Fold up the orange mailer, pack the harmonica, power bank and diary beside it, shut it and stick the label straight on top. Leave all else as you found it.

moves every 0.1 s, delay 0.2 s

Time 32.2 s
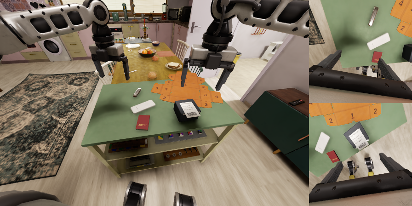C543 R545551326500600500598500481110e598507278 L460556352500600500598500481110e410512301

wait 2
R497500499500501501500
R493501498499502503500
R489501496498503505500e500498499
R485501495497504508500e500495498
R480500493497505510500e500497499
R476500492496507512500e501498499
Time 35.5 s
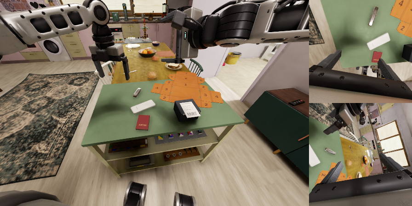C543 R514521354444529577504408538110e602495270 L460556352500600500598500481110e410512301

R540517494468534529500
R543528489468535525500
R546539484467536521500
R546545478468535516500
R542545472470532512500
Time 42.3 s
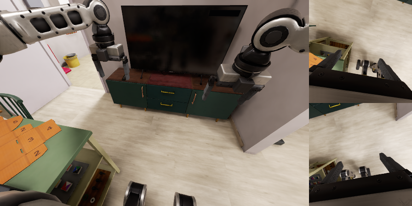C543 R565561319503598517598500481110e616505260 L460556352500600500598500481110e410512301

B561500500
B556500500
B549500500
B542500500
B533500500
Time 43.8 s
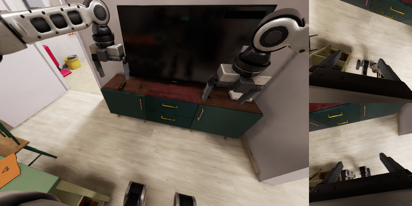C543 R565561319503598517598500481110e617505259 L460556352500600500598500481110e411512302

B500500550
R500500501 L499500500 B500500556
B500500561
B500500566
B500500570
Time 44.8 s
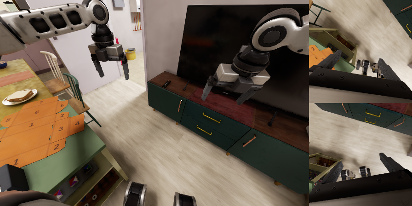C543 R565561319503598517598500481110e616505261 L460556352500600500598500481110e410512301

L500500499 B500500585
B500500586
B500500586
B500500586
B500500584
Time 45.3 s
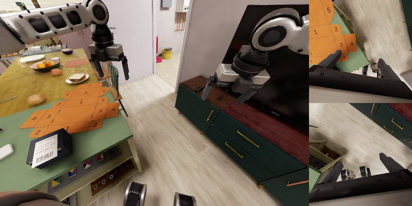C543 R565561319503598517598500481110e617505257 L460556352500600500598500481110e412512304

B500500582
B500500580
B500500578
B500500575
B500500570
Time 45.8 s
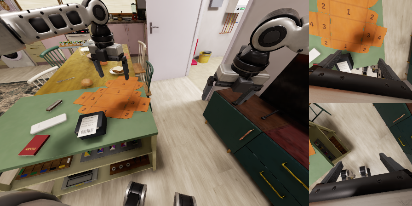C543 R565561319503598517598500481110e617505257 L460556352500600500598500481110e412512303

B500500566
B500500561
B500500556
R501500500 B500500550
L501500501 B500500545
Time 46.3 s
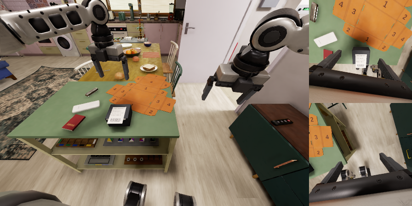C543 R565561319503598517598500481110e616505261 L460556352500600500598500481110e410512301

B500500539
B500500532
B500500525
R501500499 B500500518
L501500500 B500500511
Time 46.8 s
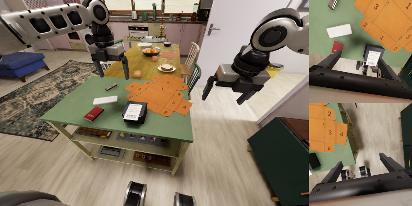C543 R565561319503598517598500481110e617505259 L460556352500600500598500481110e411512302

hold
hold
hold
hold
hold
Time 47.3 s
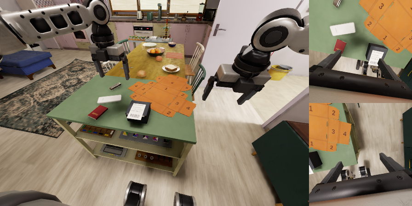C543 R565561319503598517598500481110e616505260 L460556352500600500598500481110e410512301

hold
B501500500
B503500500
B504500500
B505500500
B506500500
B507500500
B508500500
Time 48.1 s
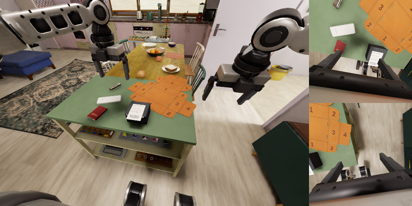C543 R565561319503598517598500481110e616505260 L460556352500600500598500481110e410512301

B509500500
B510500500
B510500500
B510500500
B510500500
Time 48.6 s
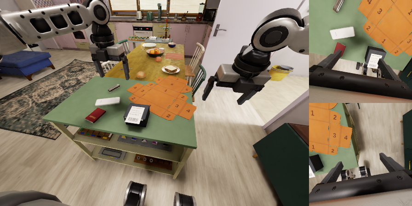C543 R565561319503598517598500481110e616505261 L460556352500600500598500481110e410512302

B511500500
B511500500
B510500500
B510500500
B509500500
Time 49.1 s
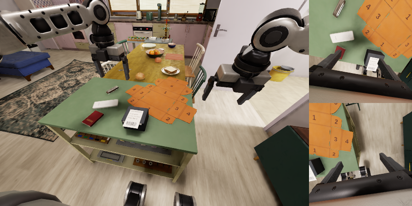C543 R565561319503598517598500481110e616505260 L460556352500600500598500481110e410512301

B509500500
B508500500
B507500500
B505500500
B504500500
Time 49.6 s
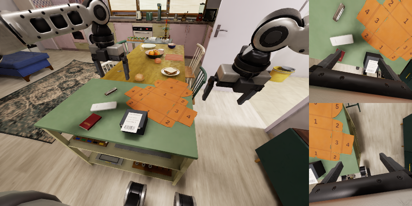C543 R565561319503598517598500481110e616505260 L460556352500600500598500481110e410512301

B503500500
hold
hold
hold
hold
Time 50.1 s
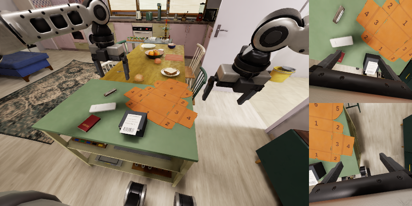C543 R565561319503598517598500481110e616505260 L460556352500600500598500481110e410512301

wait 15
R499501501500500500460 L501501501
R492504505499503500460 L507505507501503500500
R484508511498506501460 L514511514501506499500
R474514519496509502475 L522518523502510499500
R466519524495512502500 L529523530503512499500
R461521527494514502500 L533526533504514499500
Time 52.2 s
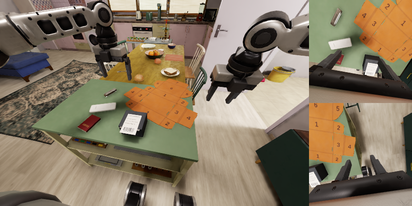C543 R561563322503599515597501475045e611506268 L464559356501600501597499475110e416513305

R461521527494514503500e458508534 L533526534504514499500
R462520527495514503500 L533525533504514498500
R463519526496513502500 L532524532504513498500
R469516521496511502500 L526520526503511499500
R478511515498508502500 L519514519502508499500
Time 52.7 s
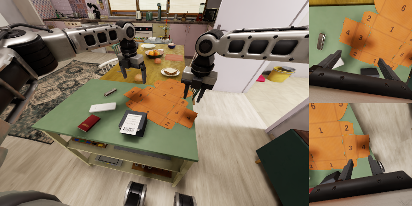C543 R543573335502600504589500454045e593509282 L480571372504600506589499454110e432519312

R489505508499504501500 L510507510502504499500
hold
L500500501
hold
hold
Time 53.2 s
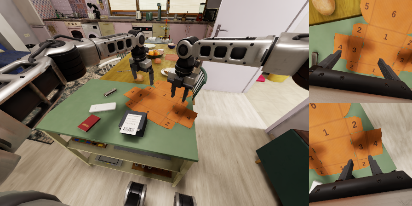C543 R533578342500600500582500443045e581515289 L488578380506599508582500443110e445524315

R497509503 L504509498e501499500
R492520506 L508520495e501505501
R487533510 L512532492
R485539511 L514539490
R487540509 L512539492
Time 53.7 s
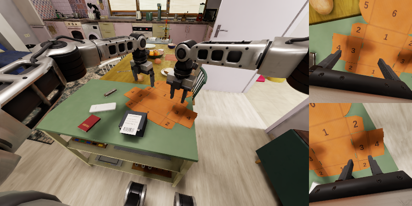C543 R531582343500600500582500443045e579517290 L490582379506599509582500443110e446525315

R492534505 L508534495
R496525503e491512502 L504526497
R498517502 L502517498
R499509501 L501508499
R500503500
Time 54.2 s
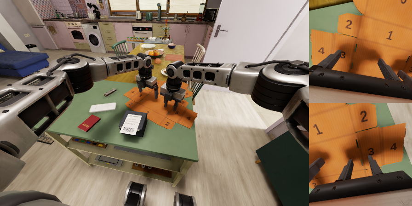C543 R526602347500600500582500443045e569529293 L495601375506599509582500443110e447535315

L500500501
hold
L500500500
R500500500
R500502500 L500502500
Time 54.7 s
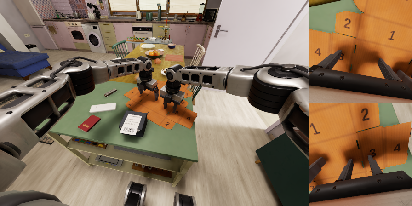C543 R526603347500600500582500443045e569530293 L495603375506599509582500443110e448536315

R500504500 L500504500
R500505500 L500505500
R500505500 L500505500
R500506500 L500506500
R500506500 L500506500
R500507500 L500507500
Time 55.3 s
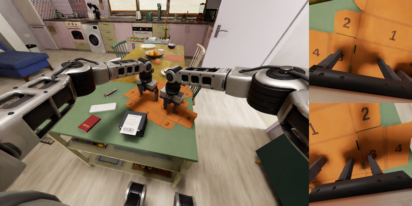C543 R526605347500600500582500443045e569531293 L495605375506599509583500443110e448537315

R500501500 L500501500
hold
hold
hold
hold
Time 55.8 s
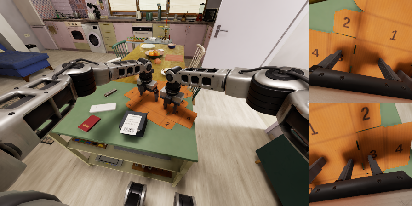C543 R526605347500600500582500443045e569531293 L495605376506599509583500443110e448537315

hold
R500502500 L500502500
R500503500 L500503499
R500504499 L500504499
R502506499500499500500 L502505498
R507507498500498500500 L506506496499498501500
R515507497500496500500 L512507493499496501500
R522507498499494500500 L516507490499494500500
R526507498499492500500 L518507488500493500500
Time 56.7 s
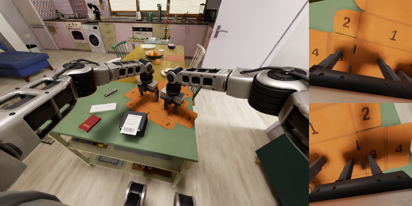C543 R527605347500600501583500445044e570531293 L497605375506599509584500445109e449537315

R528507499500491500500 L519507487500491500500
R529507500500490500500 L519507486499490500500
R528507501500489500500 L518507486499489500500
R528507501500488500500e517500495 L518507485499488500500
R528507502500487500500e515499495 L518507484499487500500
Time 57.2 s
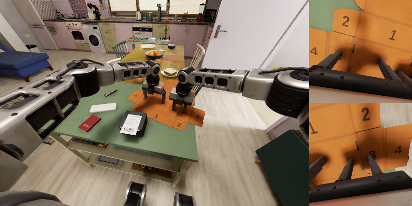C543 R540605347500600500592500460044e582531291 L506605369504599510592500460110e452537315

R528507503500487500500 L517507484499487500500
R523507503500489500500 L514507487499489500500
R517507502500492500500 L510507490499492500500
R510507501 L505507494
hold
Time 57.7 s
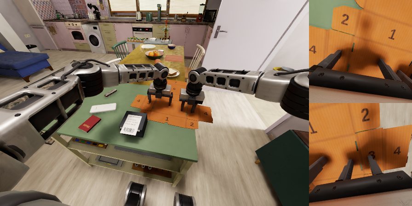C543 R551606348500600500598500479044e587531289 L513606363502599511598500479110e455537315

hold
R503499500 L501508498
R501490498 L501510497
R496481492500502500500 L500513497
R490479484500504500500 L500516496500500500500
R486488473500508500500 L499518495
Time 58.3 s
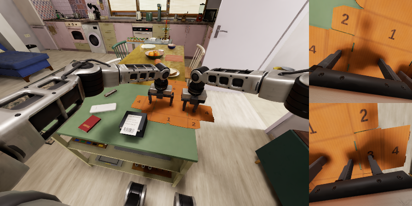C543 R552604347500600500598500480045e588530288 L513606362502599511598500480110e455537315

R484499463499511500500e514488492 L499519495
R482504458499512500500e512489493 Le501506500
R481504458499513500500e509491494
R482504459499513500500e506494496
R483505460499512501500e506496496
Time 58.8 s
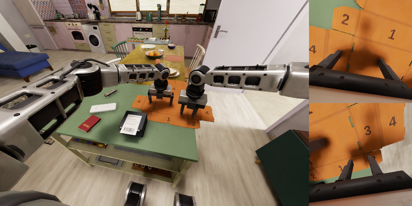C543 R544598329500600501593500464045e596522284 L513605362503599512598500480110e454535315

R486504469500510501500e503498498
R490503479500507500500e499497500
R495502489
R499501497499501500500
R500501501
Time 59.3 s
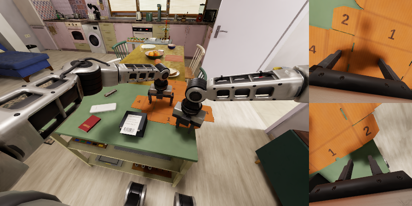C543 R537600313500600501586500448045e597520283 L513605362503599512598500480110e454536315

hold
R500502501
R500505502 L499520495
R499508502
R499512502499500500500 L499521495
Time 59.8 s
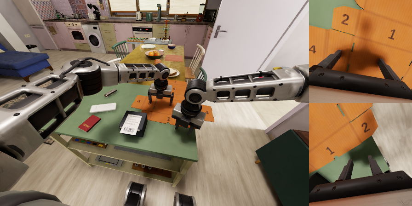C543 R536601312500600500585500447045e597520283 L513605362503599512598500480110e454535315

R499515503
R501512507 L499522495
R502507510499501500500
R503503512
R503502513
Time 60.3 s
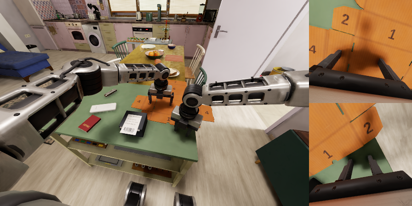C543 R536606314500600500585500447045e596524284 L513605362503599512598500480110e454536315

R503502511
R502501508500500500500
R502497508
R502493508
R502487509
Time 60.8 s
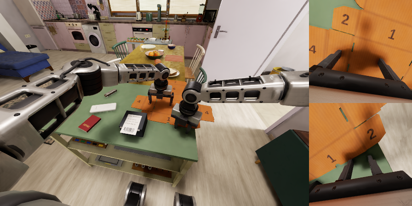C543 R537606317500600498585499448044e595525285 L513605363503599513598500480110e454536316

R502483511
R502480514
R503479518
R504481524e497488500
R507485530
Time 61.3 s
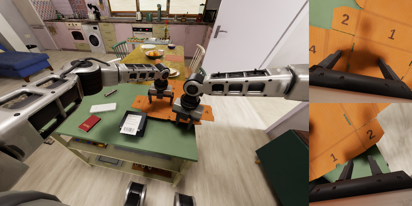C543 R538598319500600497585498448044e595522285 L513605363503599513598500481110e454536316

R507494530
R508501533
R507509531
R506513526
R504515519
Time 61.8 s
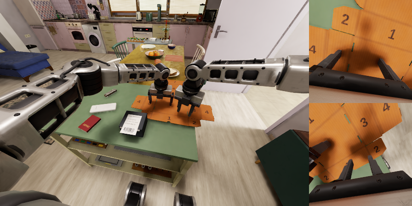C543 R542594336500600499585500447045e590522287 L513605363502599513598500481110e455536315

R503515513
R502516507
R501515504
R501515503
R501514504
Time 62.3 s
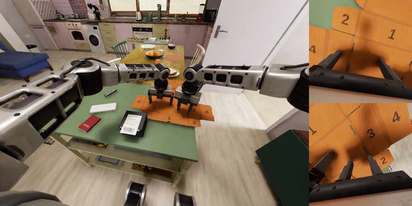C543 R543602342500600499585500447045e587528289 L513605363502599513598500481110e455536315

R500512503
R500508502
hold
hold
hold
hold
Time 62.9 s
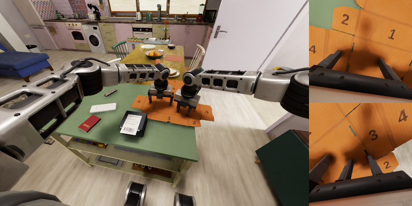C543 R543605343500600500585500447045e586530289 L513605363503599513598500481110e455536316

hold
R500500500e501495500
R500493499e502491499 Le501508499
R501483498e504486498
R503477499500499500500
R510476507500496500500
R518479515500493500500
R527485522502491499500
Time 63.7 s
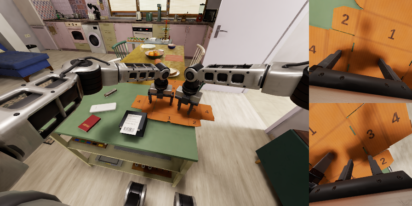C543 R544598342500600500585500447045e588524288 L513605363502599513598500481110e455535315

R531490527505491499500
R535496531508490497500
R537501533512489496500
R539503533513490496500e511503495
R539506530512491496500e510502495
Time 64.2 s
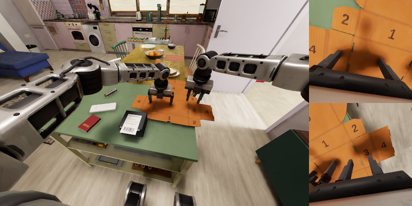C543 R560590355502600509593501463045e592523287 L513605363503599513598500481110e455535315

R539514519509493497500
R537523508505496498500
R531523500
R520519498501500500500
R510511499
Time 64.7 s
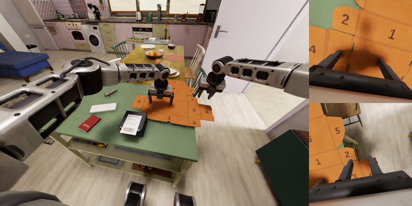C543 R580597364505596526597501475045e598528283 L513605363502599513598500481110e454535315

hold
R500501501
hold
hold
R500502501
R500503502
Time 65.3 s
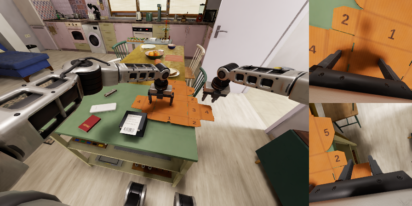C543 R584600363505596527597502475045e600529282 L513605363502599513598500481110e455535315

R500504502
hold
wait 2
R493501494498501500500
R485499484497502501500
R476497474495504502500
